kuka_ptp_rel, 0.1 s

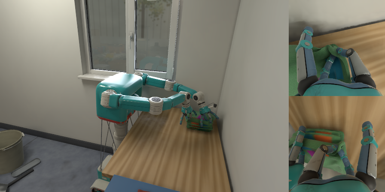R joints 92 14 -71 60 78 -75 -71, 570 57 888, 25 18 -95, -71 70 -5, 2, tips 0 -5 122, 79 0 121, 0 11 122, -76 0 121. L joints 87 20 -70 38 -102 52 -18, 730 71 888, 52 -26 -81, 42 -75 51, 2, tips 0 7 123, 76 0 122, 0 -9 122, -76 0 122. Torso joints 370. Base. Camera 603 -1186 1560, -29 88 -38, 95 32 3

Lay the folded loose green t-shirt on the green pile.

R: GRIP(0.0)
R: SET_thumb({thumb_x 0.0, thumb_y -15.1, thumb_z 6.0})
R: SET_index({index_x 2.9, index_y 0.0, index_z -2.0})
R: SET_middle({middle_x 0.0, middle_y 17.0, middle_z 8.0})
R: SET_ring({ring_x -2.5, ring_y 0.0, ring_z -2.0})
L: GRIP(0.1)
L: SET_thumb({thumb_x 0.0, thumb_y 15.1, thumb_z 5.0})
L: SET_index({index_x 5.1, index_y 0.0, index_z -4.1})
L: SET_middle({middle_x 0.0, middle_y -18.0, middle_z 8.0})
L: SET_ring({ring_x -5.1, ring_y 0.0, ring_z -4.1})
